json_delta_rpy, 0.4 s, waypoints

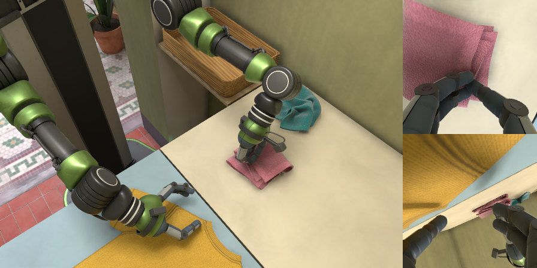R 478 -147 45, 41 74 -54, -73 61 29, 60, tips 0 -39 146, 12 38 147, -12 38 147. L 527 56 46, -1 -2 -100, -24 -97 2, 0, tips 0 5 145, 12 -4 147, -12 -4 147. Base. Camera 683 -412 776, -33 51 -79, 84 54 0

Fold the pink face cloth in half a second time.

{"right": {"position": {"x": -0.2, "y": -0.3, "z": 0.1}, "thumb": {"thumb_x": 0.0, "thumb_y": -0.3, "thumb_z": 0.0}, "index": {"index_x": 0.0, "index_y": 0.4, "index_z": 0.0}, "middle": {"middle_x": 0.0, "middle_y": 0.6, "middle_z": 0.0}}, "left": {"position": {"x": 8.9, "y": 6.1, "z": 7.0}, "rotation": {"roll": 3.7, "pitch": -1.3, "yaw": -2.5}, "grip": 0.07, "thumb": {"thumb_x": 0.0, "thumb_y": 12.3, "thumb_z": -0.1}, "index": {"index_x": 0.0, "index_y": -12.3, "index_z": 0.0}, "middle": {"middle_x": 0.0, "middle_y": -12.3, "middle_z": 0.0}}, "base": {"forward": 0.0, "left": -0.2, "turn_left": 0.0}}
